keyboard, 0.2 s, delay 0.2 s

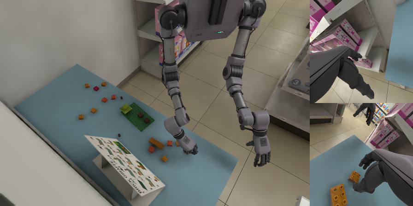R 156 1071 490, 2 100 -1, 83 -2 -56, 53, tips 15 13 124, 24 81 125, 5 80 125, -11 40 66, -27 38 59. L 492 1018 425, 0 100 0, -14 0 99, 96, tips 15 12 123, 26 -105 124, 5 -106 125, -16 -106 122, -40 -102 103. Base. Camera 1121, -3 79 61, 100 4 0

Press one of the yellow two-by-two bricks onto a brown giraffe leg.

R> f4 x1 thumb 0 2 0 index 0 -2 -1 middle 0 -2 0
